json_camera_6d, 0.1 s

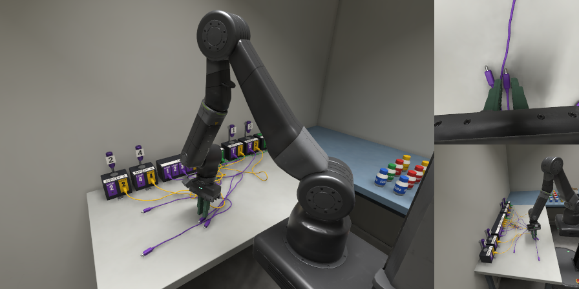R -53 251 795, -10 96 26, -78 -24 58, 15. Base. Camera 585, -2 -91 -40
{"arm": {"position": [-0.053, 0.251, 0.795], "rotation": [-0.618, 0.139, -0.774, -0.779, -0.238, 0.579], "gripper": 0.015}, "base": [0.000, 0.000, 0.000]}

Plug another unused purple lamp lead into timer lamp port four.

{"arm": {"position": [-0.053, 0.262, 0.800], "rotation": [-0.618, 0.139, -0.774, -0.779, -0.239, 0.579], "gripper": 0.015}, "base": [0.000, 0.000, 0.000]}
